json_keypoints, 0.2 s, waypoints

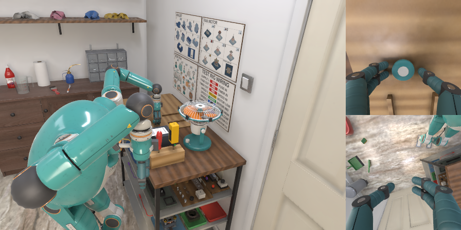R 361 -362 331, 1 0 -100, -17 99 0, 36, tips 0 -27 145, 12 26 147, -12 26 146. L 255 582 28, -1 1 -100, -37 93 1, 61, tips 0 40 145, 12 -39 146, -12 -39 146. Base. Camera 484 -912 821, -7 89 -44, 100 9 3
{"right": {"points": [359.5, -361.6, 451.0, 365.4, -389.4, 331.2, 355.9, -334.6, 330.9], "thumb": [0.0, -27.0, 145.1], "index": [11.5, 25.7, 146.6], "middle": [-11.5, 25.8, 146.4]}, "left": {"points": [256.8, 581.8, 147.9, 240.0, 620.2, 28.3, 270.4, 544.6, 27.5], "thumb": [0.0, 39.8, 145.4], "index": [11.5, -38.9, 146.2], "middle": [-11.5, -38.7, 146.5]}, "base": [0.0, 0.0, 0.000]}

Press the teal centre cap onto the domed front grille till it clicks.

{"right": {"points": [359.5, -361.5, 451.1, 365.3, -389.4, 331.3, 355.8, -334.5, 331.0], "index": [11.5, 25.4, 145.9], "middle": [-11.5, 25.5, 146.3]}, "left": {"points": [256.8, 581.8, 147.8, 240.8, 618.2, 28.2, 269.5, 546.8, 27.4], "thumb": [0.0, 35.8, 145.4], "index": [11.5, -34.9, 146.2], "middle": [-11.5, -34.7, 146.5]}}
